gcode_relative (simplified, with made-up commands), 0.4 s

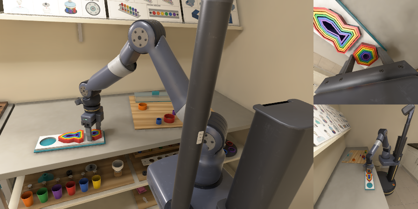R 422 334 31, 0 0 -100, 82 -57 0, 70. Base. Camera -360 388 558, 82 -37 -44, -38 -92 7

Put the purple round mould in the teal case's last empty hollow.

G91 G1 X2.4 Y-11.8 Z31.7 A-0.1 B0.1 C-1.9 S69.5
